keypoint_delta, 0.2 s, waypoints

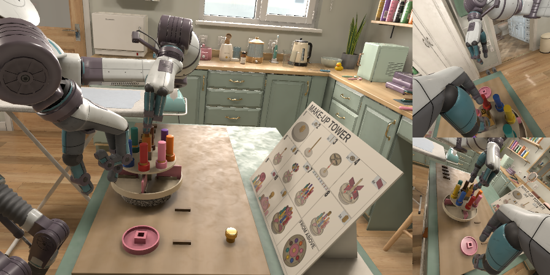R -169 302 495, -1 100 1, 60 0 80, 18, tips 21 31 153, 22 85 155, 8 54 93. L -126 288 753, -20 98 -6, -13 3 99, 18, tips 21 -31 153, 23 -85 155, 9 -55 92. Camera 1343, 3 39 92, 100 -7 0

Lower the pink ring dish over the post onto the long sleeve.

R511526513501500509507500491t500500500i500500500m500499500 L499473520504500506505500498t500500500i499499500m500500501
